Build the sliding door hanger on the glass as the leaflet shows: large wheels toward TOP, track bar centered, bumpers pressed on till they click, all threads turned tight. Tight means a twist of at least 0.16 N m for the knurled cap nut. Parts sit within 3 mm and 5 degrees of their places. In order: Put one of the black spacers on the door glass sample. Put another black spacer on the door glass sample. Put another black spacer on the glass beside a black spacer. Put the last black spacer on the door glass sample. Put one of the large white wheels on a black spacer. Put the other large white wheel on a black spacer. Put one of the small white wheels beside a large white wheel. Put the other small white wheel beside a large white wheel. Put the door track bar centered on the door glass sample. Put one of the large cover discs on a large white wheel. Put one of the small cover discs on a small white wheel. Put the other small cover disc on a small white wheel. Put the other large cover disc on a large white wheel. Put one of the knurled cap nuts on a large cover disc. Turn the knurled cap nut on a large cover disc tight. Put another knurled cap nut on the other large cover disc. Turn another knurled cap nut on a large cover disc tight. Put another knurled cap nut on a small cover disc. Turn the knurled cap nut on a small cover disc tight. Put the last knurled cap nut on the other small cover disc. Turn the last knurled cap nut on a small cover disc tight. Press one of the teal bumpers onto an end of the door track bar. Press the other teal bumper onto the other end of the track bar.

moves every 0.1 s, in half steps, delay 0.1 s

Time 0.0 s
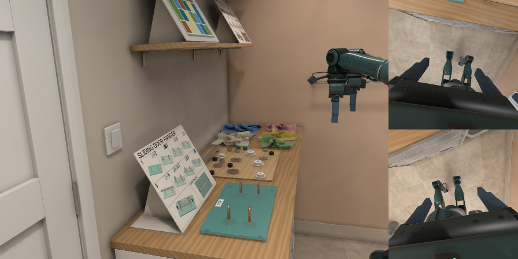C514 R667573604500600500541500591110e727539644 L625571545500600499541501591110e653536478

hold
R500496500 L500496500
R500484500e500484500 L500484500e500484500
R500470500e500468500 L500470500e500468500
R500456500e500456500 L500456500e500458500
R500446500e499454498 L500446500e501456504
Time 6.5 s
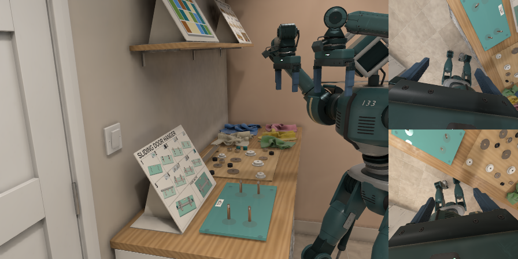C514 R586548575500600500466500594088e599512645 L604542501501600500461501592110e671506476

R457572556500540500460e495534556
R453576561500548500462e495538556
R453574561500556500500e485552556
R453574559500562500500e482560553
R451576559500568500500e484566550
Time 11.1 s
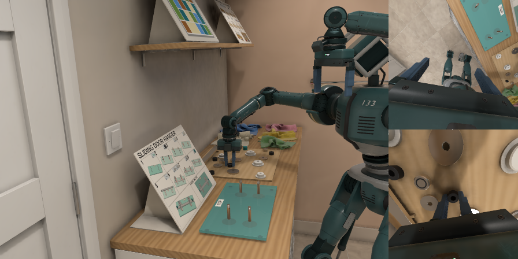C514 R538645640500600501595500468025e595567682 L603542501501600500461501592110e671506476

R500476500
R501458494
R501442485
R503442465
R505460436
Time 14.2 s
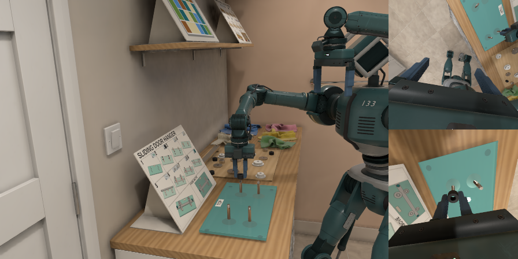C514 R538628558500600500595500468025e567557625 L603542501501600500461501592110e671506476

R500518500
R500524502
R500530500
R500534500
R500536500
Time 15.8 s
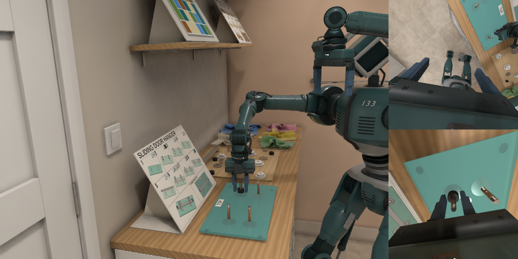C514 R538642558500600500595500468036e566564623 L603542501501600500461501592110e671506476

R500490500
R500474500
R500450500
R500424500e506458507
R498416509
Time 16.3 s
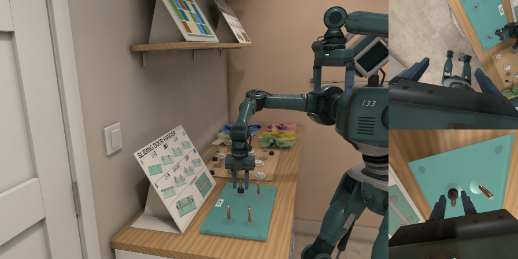C514 R538635558500600500595500468036e567559624 L603542501501600500461501592110e671506476

R495430526
R490458551502494500500
R484484579502488500500
R482500598500480500500
R481508606500474500500
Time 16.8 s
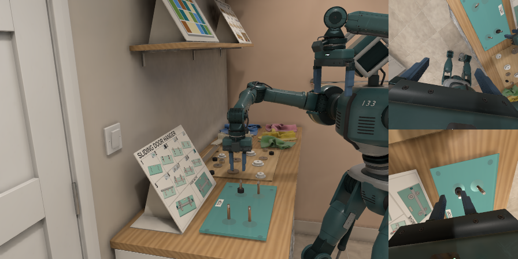C514 R537623567500600500596500472036e569554634 L603542501501600500461501592110e671506476

R479508606500466500500
R479508606500460500500e527506578
R479508606500456500500
R479506606502452502500
R479506606502448502500
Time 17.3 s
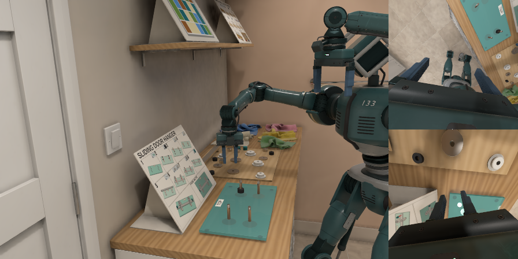C514 R532625598500600500600500508036e577558659 L603542501501600500461501592110e671506476

R479506606500446500500
R479508606500446500500
R480508608500444500500
R479508606502446502500
R479508606502448502500
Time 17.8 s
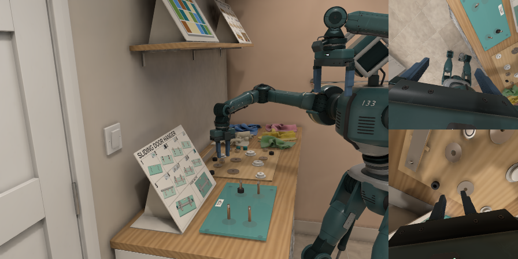C514 R528627624500600500587500549036e585562671 L603542501501600500461501592110e671506476

R479508606502452500500e529508531
R479506606500456500500e526502525
R479506603500462502500
R480508602500468502500
R483506585502474500500
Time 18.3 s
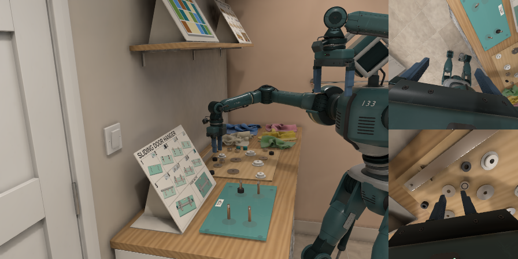C514 R523629654500600500557500582036e593565680 L603542501501600500461501592110e671506476

R489504564502482500500
R493502534
R497502515500496502500
hold
hold
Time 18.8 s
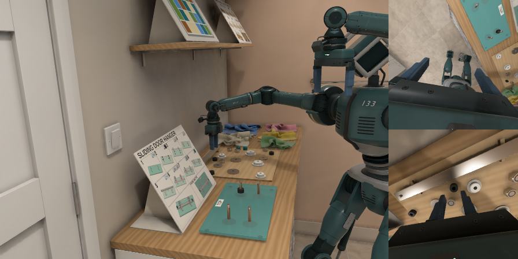C514 R521630666500600500548500588036e594566681 L603542501501600500461501592110e671506476

hold
R502514500
R502532500
R504550499
R504558499
R504554499
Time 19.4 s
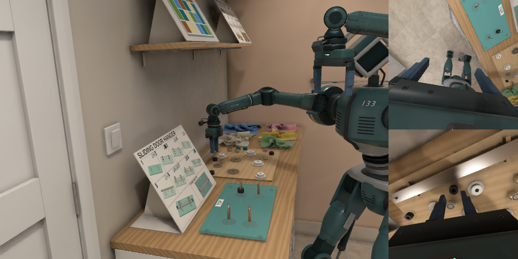C514 R521635666500600500548500588036e594567681 L603542501501600500461501592110e671506476

R502542500
R500526500
R500512500
hold
R500500498
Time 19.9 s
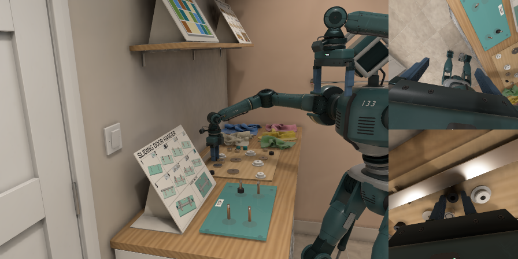C514 R522645666500600500547500588036e593569680 L603542501501600500461501592110e671506476

hold
hold
R500500500500502498480
hold
R500500500500500500500
hold
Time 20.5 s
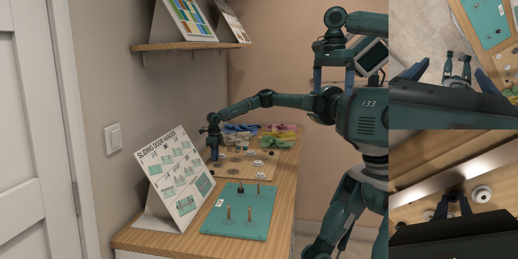C514 R522645666500600500548500588025e592569680 L603542501501600500461501592110e671506476

R500498502
R500482502
R502462498
R503444485
R506438468
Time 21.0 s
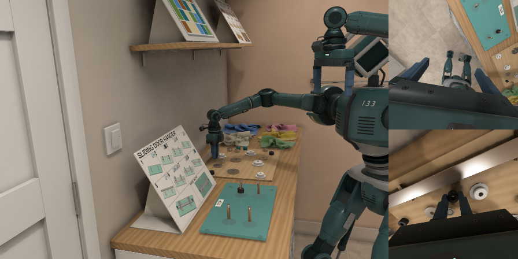C514 R522640665500600500548500588025e593568680 L603542501501600500461501592110e671506476

R514454440502504500500
R520476412502510498500e490486490
R525488395500516498500e482486483
R524490389498522498500e477482476
R525490386498526500500
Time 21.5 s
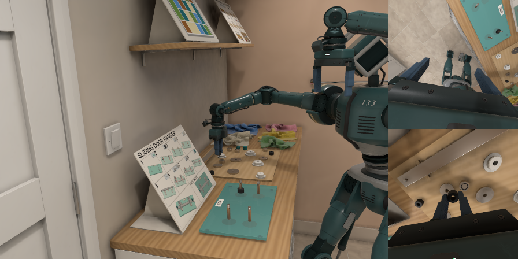C514 R526631645500600501555499583025e592565679 L603542501501600500461501592110e671506476

R525488386500532500500
R526488390500536498500
R524490391498538498500
R524490391498542498500
R526490388500544500500
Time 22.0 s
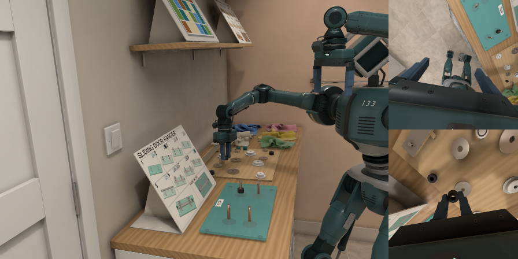C514 R531628616500600500578500563025e584561670 L603542501501600500461501592110e671506476

R526488388500546500500e462478434
R526490388500546500500e465476430
R524490389498548498500
R524490389500546498500
R524492389500546500500
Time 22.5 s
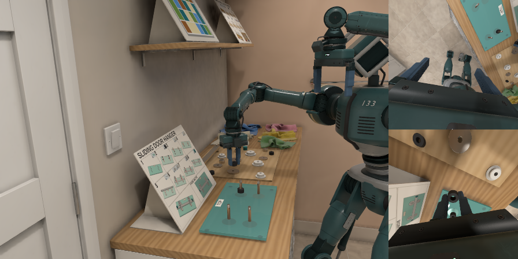C514 R538625584501600501598499522025e572556648 L603542501501600500461501592110e671506476

R524494389500544500500
R526498390498542500500
R526498390498538500500e488492404
R524498389500534500500e495490399
R524498389500532500500
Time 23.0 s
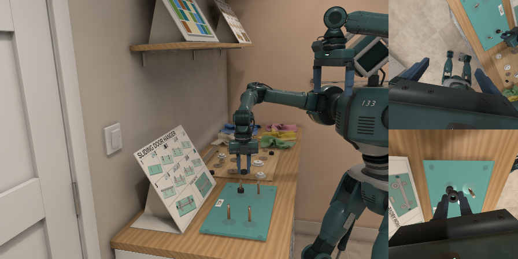C514 R543624557500600501599500488025e568555629 L603542501501600500461501592110e671506476

R525500393500526500500
R522500401498520500500
R517498423498514500500
R511500447500510500500
R506500472
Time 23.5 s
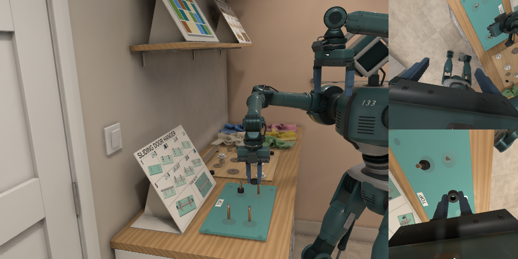C514 R548624532500600501595500468025e570556601 L603542501501600500461501592110e671506476

hold
R500498500498500500500
hold
hold
hold
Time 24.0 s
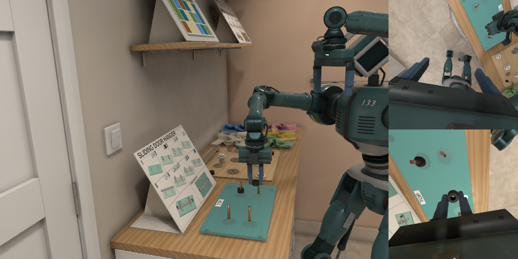C514 R548624530500600500595500468025e570556601 L603542501501600500461501592110e671506476

B504505500
B511512500
B519520500
B525526500
B529531499
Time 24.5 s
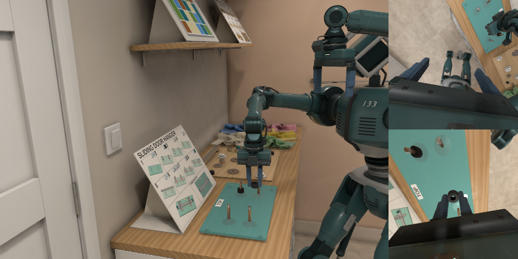C514 R545624523500600500595500468025e568556595 L601542494501600499461501592110e669506471

B530532499
B527529500
B523524500
R500500502 B517518500
B509510500
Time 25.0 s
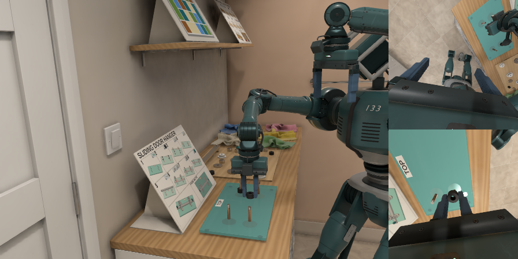C514 R538624503500600500595500468025e560556573 L593542474501600500461500592110e661506449

hold
hold
hold
hold
hold
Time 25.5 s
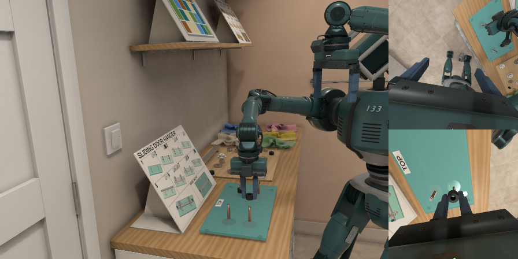C514 R538624502500600500595500468025e560556572 L593542473501600500461501592110e661506448

hold
R500500500
R499506494
R498512490
R497516486
R498516488
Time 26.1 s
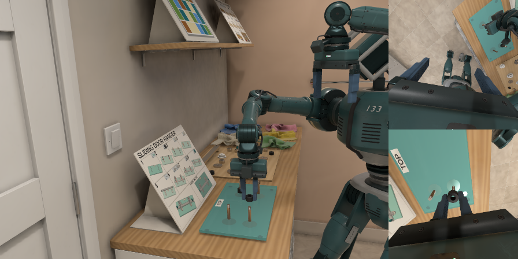C514 R537625501500600500595500468025e560557570 L593542473501600500461501592110e661506448

R498516492
R499514496
R498516500
R498520500
R500526500
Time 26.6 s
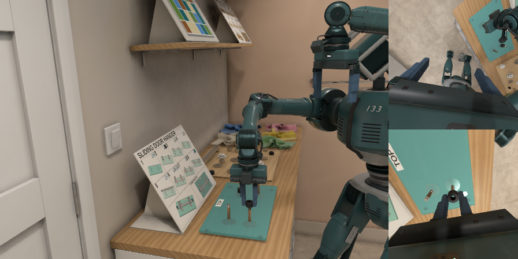C514 R537629499500600500595500468025e560559569 L593542473501600500461501592110e661506448

R500530500
R500532500
R500534500
R500534500
R500532500
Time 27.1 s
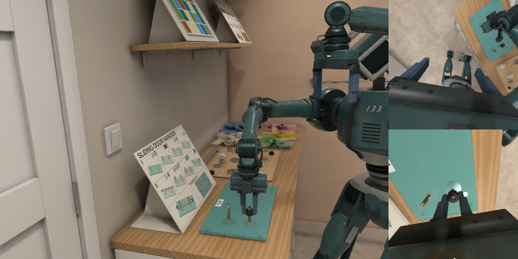C514 R537638499500600500595500468025e560564568 L593542473501600500461501592110e661506448

R500524500
R500512500
hold
hold
hold
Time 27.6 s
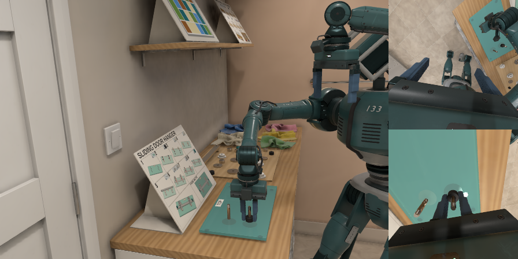C514 R537642500500600500595500468025e560566567 L593542473501600500461501592110e661506448

R500500500500500500511
hold
hold
hold
R500492500
R500476500
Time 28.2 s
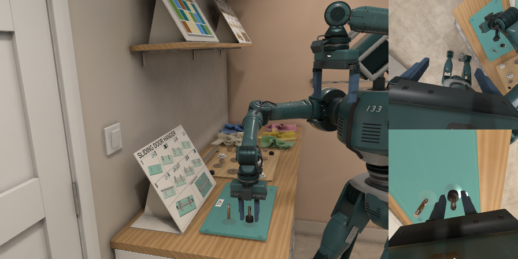C514 R537642500500600500595500468036e560566568 L593542473501600500461501592110e661506448

R500450500
R500422500
R500416510
R499432527
R497458552
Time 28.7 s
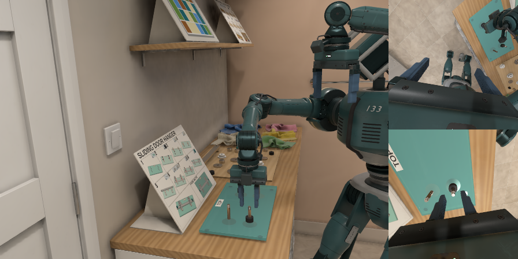C514 R537627500500600500595500468036e560559570 L593542473501600500461501592110e661506448

R495482581500498500500
R492498600500496500500
R492504608500494500500e493486602
R492504608500494500500
R490504608502492500500
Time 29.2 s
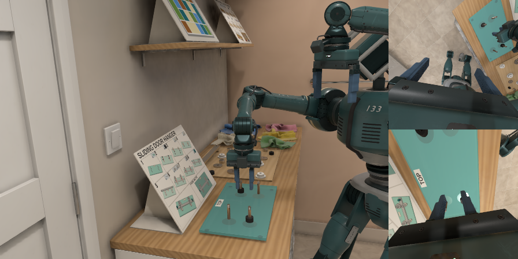C514 R536622524500600499596500471036e558553597 L593542473501600500461501592110e661506448

R488504607502492500500
R486506607502492500500
R484506608500490500500
R482504608500488500500e529504590
R478504607500490500500
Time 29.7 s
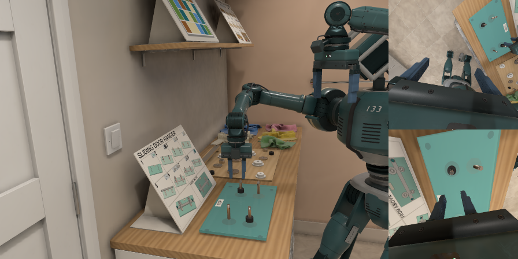C514 R533624552500600500598500479036e563554622 L593542473501600500461500592110e661506448

R477504605502490500500
R475506605502490500500
R473506606502490500500
R471508604500490500500
R468510603500490500500
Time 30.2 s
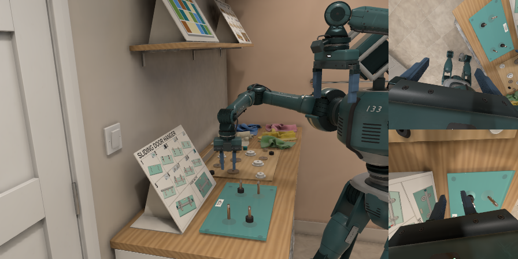C514 R528625577500600500599500487036e571558638 L593542473501600500461501592110e661506448

R466512601502492500500
R462512600502492500500e527508531
R459512598500492502500
R459510595500494502500
R464510579
